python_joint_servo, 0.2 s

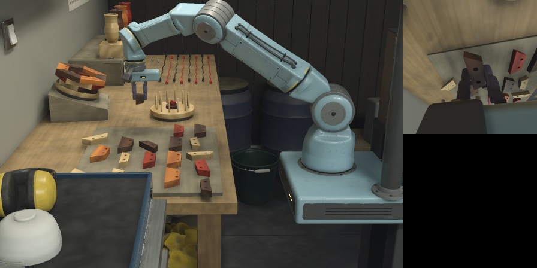R joints 8 51 -34 66 3 84 22, 639 -264 120, 0 0 -100, -100 -5 0, 23. Torso joints 498. Camera 429 1436 603, 0 -94 -34, -100 0 0
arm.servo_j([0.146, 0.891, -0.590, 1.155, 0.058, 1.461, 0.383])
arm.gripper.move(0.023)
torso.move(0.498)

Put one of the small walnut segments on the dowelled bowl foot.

arm.servo_j([0.252, 0.920, -0.567, 1.067, 0.024, 1.522, 0.283])
arm.gripper.move(0.000)
